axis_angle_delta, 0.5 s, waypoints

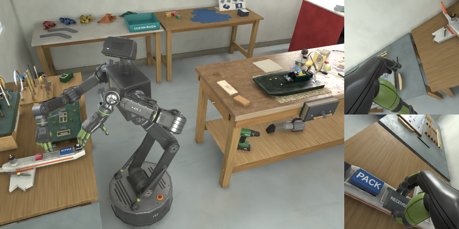R 531 7 90, 1 -1 -100, 27 96 -1, 35, tips 15 18 124, 24 67 125, 7 68 125, -10 41 57, -21 40 52. L 342 383 387, 0 0 -100, -100 0 0, 96, tips 15 12 123, 21 -106 124, 4 -106 125, -13 -107 122, -28 -104 102. Base. Camera 504 1325 1231, -40 -67 -62, -86 51 1

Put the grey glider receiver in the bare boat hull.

right position: -4.2 -12.0 1.8; rotation: 0.01 0.00 -1.00 32.0; gripper: 2.0; thumb: 0.3 2.2 -0.5; index: -0.2 -1.1 -0.3; middle: -0.1 -1.0 -0.4; ring: -0.1 0.2 -0.1; little: 0.0 0.2 -0.2
left position: 0.0 -0.2 0.1; rotation: 1.00 -0.04 -0.04 0.1
base: 0.0 0.0 0.0
